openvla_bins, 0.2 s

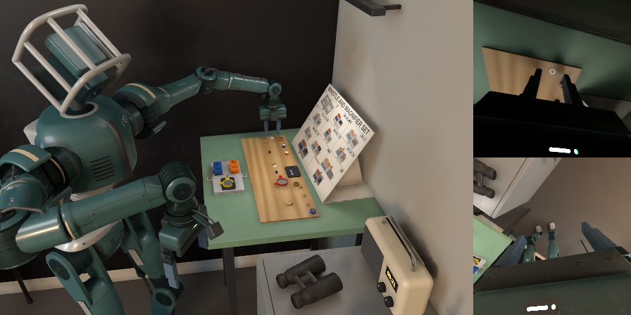R -100 221 861, 4 84 54, -43 50 -75, 110. L 157 -113 1778, 4 84 54, 99 -9 7, 40. Base. Camera 904, -4 -84 -54

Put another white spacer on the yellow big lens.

128 128 128 128 128 128 255 128 131 130 128 128 128 61 128 128 128
